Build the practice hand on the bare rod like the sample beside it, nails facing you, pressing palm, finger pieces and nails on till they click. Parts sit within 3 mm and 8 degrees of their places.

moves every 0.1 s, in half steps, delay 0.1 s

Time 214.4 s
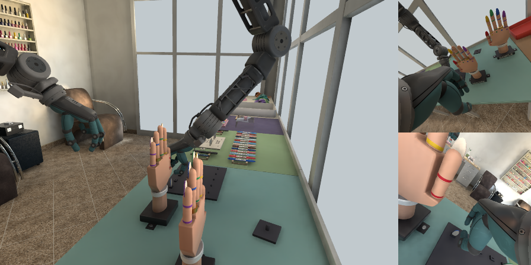C516 R482593435493600502403492525006t518532606i518562608m506544574r490540566e564482461 L428557398502600501402502478024t515473624i524433625m506433625r490460566e354460339

R500504498
R497516495500502498500
R494528493
R497532495
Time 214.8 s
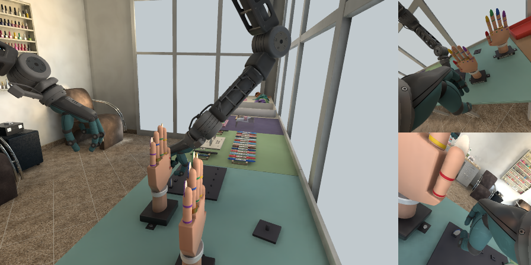C516 R482595435493600502403493525006t518532606i518562608m506544574r490540566e563483460 L428557398502600501402502478024t515473624i524433625m506433625r490460566e354460339

R498526498t500504500i500495500
R500516500
Rt500504500i501495500
R500502500i501495500
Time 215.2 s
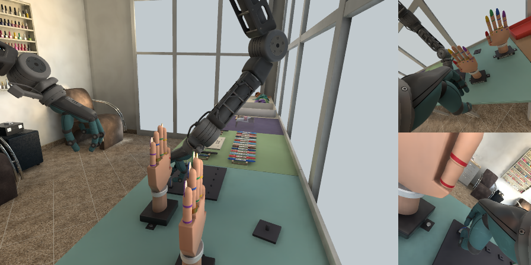C516 R481601434494600502404493525002t518534606i518559608m506544574r490540566e560486457 L428557398502600501402502478024t515473624i524433625m506433625r490460566e354460339

Ri501495500
Rt500501500i500495500
Rt500499499i500499499
Rt500502498i500497498m500500498r500501499
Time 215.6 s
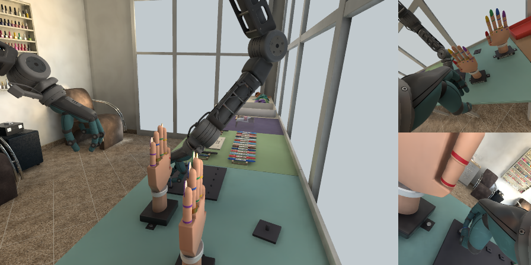C516 R481601434494600502404493525000t518537606i519554608m506544574r490540566e560486457 L428557398502600501402502478024t515473624i524433625m506433625r490460566e354460339

Rt501505497i501494497m500500497r500500497
R500492500t501507497i501493497m500500497
R496468503m500500497r500500497e512486518
R493442504i501494497m500500497r500500497e520476528
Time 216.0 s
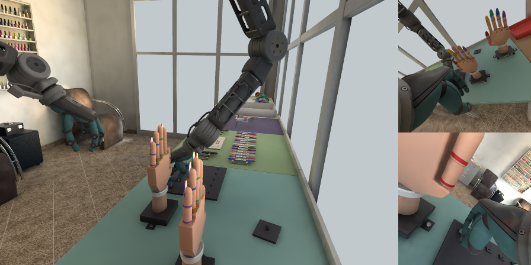C516 R481600434493600502404493525000t518538605i519551607m506544572r490540563e560486457 L428557398502600501402502478024t515473624i524433625m506433625r490460566e354460339

R485414505t501506497m500500497e526468535
R475396499t501507497m500500497r500501497
R470386492m500500497r500501497
R465382481
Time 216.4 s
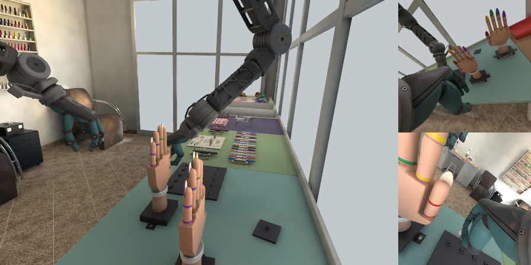C516 R478583434493600502404493525000t518538605i519551608m506544568r490540560e566479464 L428557398502600501402502478024t515473624i524433625m506433625r490460566e354460339

R462384467502498500500m500500497r500501498e507488515
R462390455e498500500
R463396440502496502500e496512480
R470406425502496502500m500501498r500501499e494522460
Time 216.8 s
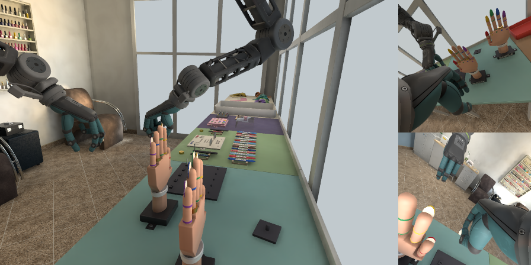C516 R470557428494600503403493524000t518538606i519551608m506544565r490542557e568476467 L428557398502600501402502478024t515473624i524433625m506433625r490460566e354460339

R483420408504494501500
R499440398504494501500
R522468401502496502500
R536494417502496502500
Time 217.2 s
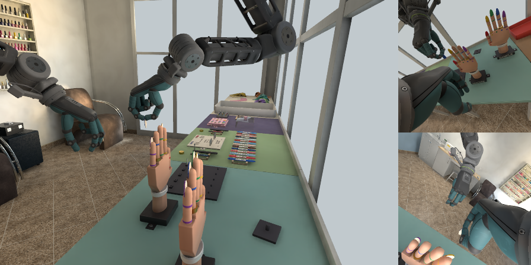C516 R466540409493600505402492520000t517538606i519551608m506545563r490543556e567481456 L428557398502600501402502478024t515473624i524433625m506433625r490460566e354460339

R536514448
R525520474
R512514491
hold
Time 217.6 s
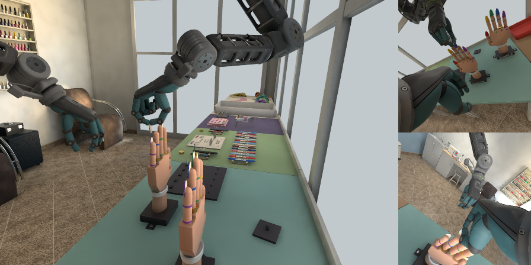C516 R473541396492599506402491519000t518538606i519551608m506545563r490543556e569481448 L428557398502600501402502478024t515473624i524433625m506433625r490460566e354460339

hold
R500500502
hold
R504502501501502496500t501506497i502493495e494504501
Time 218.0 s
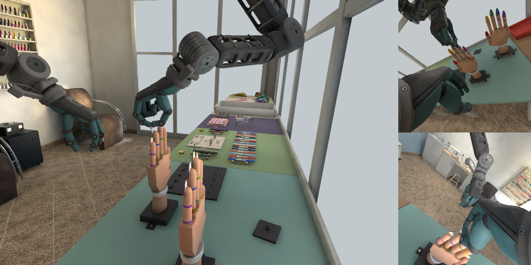C516 R474542396492599506402491519000t518538606i519551608m506545563r490543556e569480448 L428557398502600501402502478024t515473624i524433625m506433625r490460566e354460339

R506504501500502490500
R506504499500502488500
R506504499500502490500
R504506499
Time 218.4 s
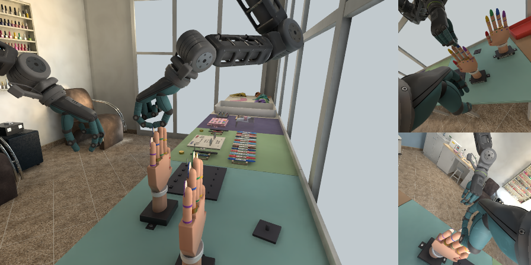C516 R475542396499600506402498520000t518538606i522551607m506545563r490543556e569481448 L428557398502600501402502478024t515473624i524433625m506433625r490460566e354460339

R502508502
R500508502
R500508500
hold
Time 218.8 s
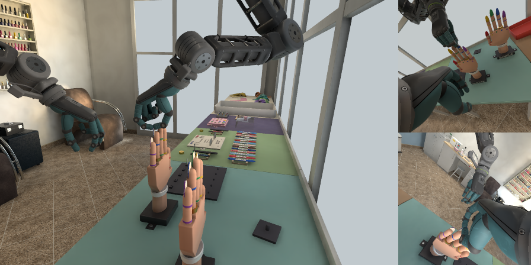C516 R475544396500600506402499520000t517538605i522551607m506545563r490543556e568482447 L428557398502600501402502478024t515473624i524433625m506433625r490460566e354460339

hold
hold
Rt501504498i498495497
R502496500t500501500i499499500
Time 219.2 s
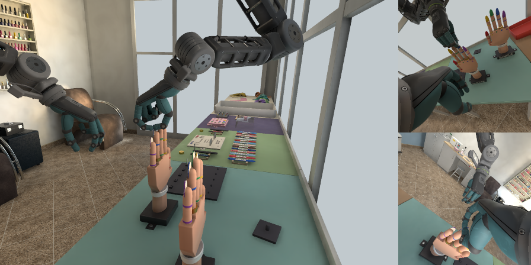C516 R475544396500600506402499520000t517538605i522551607m506545563r490543556e568482447 L428557398502600501402502478024t515473624i524433625m506433625r490460566e354460339

R502472500t500499500i501501500
R505450505t500497500i503503500
R529456533500504500500t501494501i502507500m500500501r500500501
R554478562498508500500t501491502i500511500m500499505r500498505
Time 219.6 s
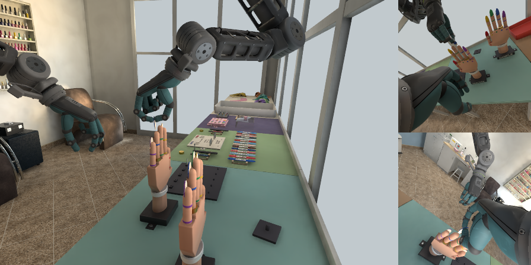C516 R477537397500600506402499521000t517536606i522553607m506545563r490543556e570480447 L428557398502600501402502478024t515473624i524433625m506433625r490460566e354460339

R572506579498508500500t500497500i498508500m500499506r500499505
R575528585498508500500i497504501m500500506r500499505
R575542585498508500500t500502499m500500506r500499505e518426588
R574546583500508500500i498500500m500500505
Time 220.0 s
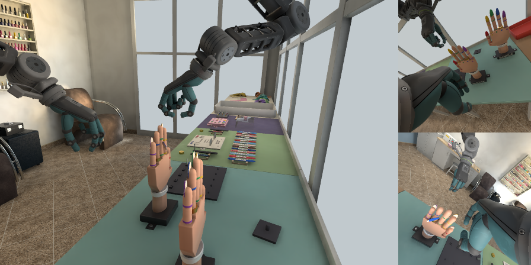C516 R492539414500600504404499527006t517532606i520562608m506544569r490541562e578466464 L428557398502600501402502478024t515473624i524433625m506433625r490460566e354460339

R572544579500506500500i498500499r500499503
R566540574498506500500m500500502
R553532560i499500500
R540522543500504500500
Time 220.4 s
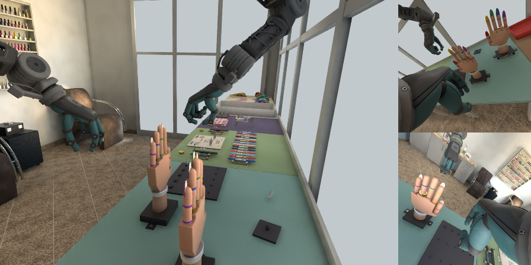C516 R507549431500600503405499531005t518532606i518562607m506544574r490540566e580451478 L428557398502600501402502478024t515473624i524433625m506433625r490460566e354460339

R521510522
hold
R500500500
hold
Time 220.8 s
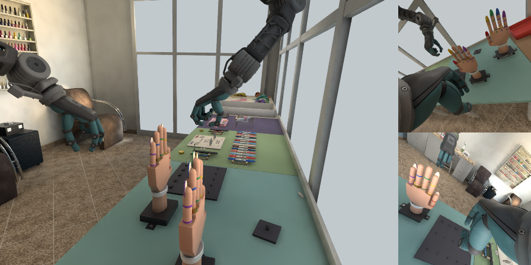C516 R511551435500600503405499532005t518532606i518562608m506544574r490540566e580446482 L428557398502600501402502478024t515473624i524433625m506433625r490460566e354460339

hold
hold
hold
R502502491497482496500
R504506481494464491500
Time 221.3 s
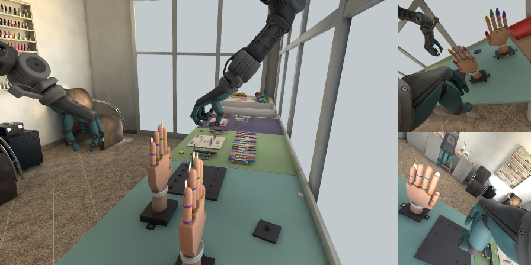C516 R511551435500600503405499532005t518532606i518562608m506544574r490540566e580447482 L428557398502600501402502478024t515473624i524433625m506433625r490460566e354460339

R505506476493448487500
R506506472491438486500
R507506476491436486500
R506504478491438486500
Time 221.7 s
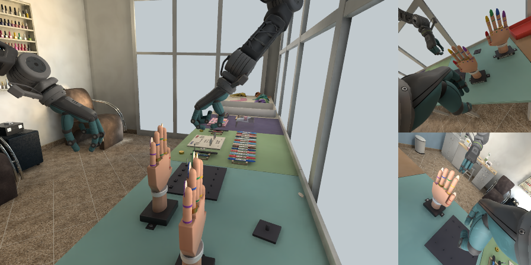C516 R512552430509600500400509496005t518532606i518562608m506544574r490540566e578444485 L428557398502600501402502478024t515473624i524433625m506433625r490460566e354460339

R504504479491442486500e478510523
R504504479491442488500
R504506479491442488500
R506506472489438486500
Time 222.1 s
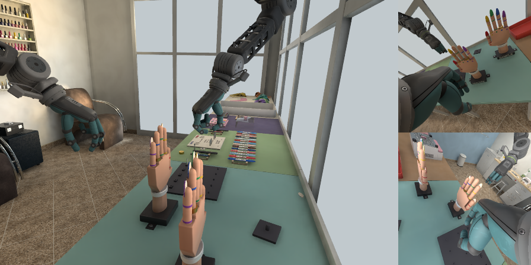C516 R514553425519598501413517453005t518532606i518562608m506544574r490540566e574446489 L428557398502600501402502478024t515473624i524433625m506433625r490460566e354460339

R508506470489436484500
R509504474491446486500
R508504478494462489500
R506502489497480495500
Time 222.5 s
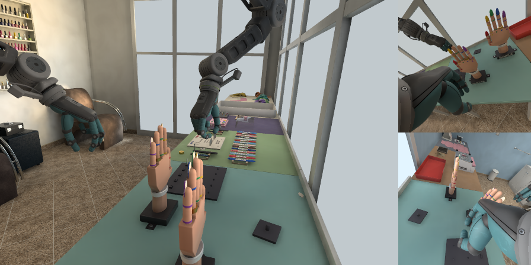C516 R515554420527596504443519420005t518532606i518562608m506544574r490540566e566455492 L428557398502600501402502478024t515473624i524433625m506433625r490460566e354460339

hold
R500500500
hold
Rt500500501i500501501
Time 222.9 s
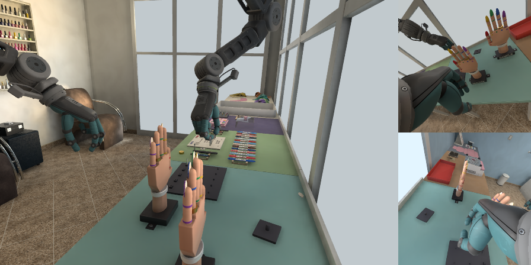C516 R516554418529595505451520415005t518532606i518562608m506544574r490540566e564457493 L428557398502600501402502478024t515473624i524433625m506433625r490460566e354460339

Rt515507503i499509505m499500508r500500502
Rt536523499i498539510m498512534r500500519
Rt545540488i503565499m496557550r497529549
Rt533552474i508566484m498600525r493581545
